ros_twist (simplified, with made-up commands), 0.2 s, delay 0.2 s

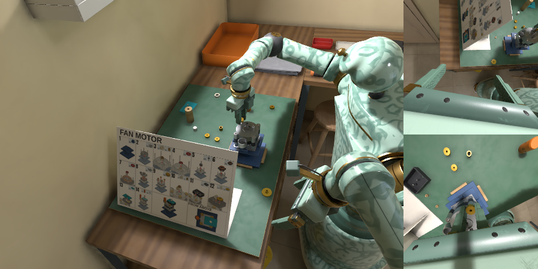R 516 -99 991, 0 0 -100, -58 -82 0, 19. L 401 340 1135, 43 -26 -86, -50 -87 1, 110. Base. Camera 506 686 1728, 15 -68 -72, -99 -10 -11

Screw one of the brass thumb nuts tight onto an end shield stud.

right_twist: {linear: {x: 0.000, y: 0.000, z: 0.000}, angular: {x: 0.00, y: 0.00, z: -0.23}}
right_gripper: {position: 0.000}
left_twist: {linear: {x: 0.000, y: 0.000, z: 0.000}, angular: {x: 0.00, y: 0.00, z: 0.00}}
left_gripper: {position: 0.110}
cmd_vel: {linear: {x: 0.000, y: 0.000}, angular: {z: 0.00}}
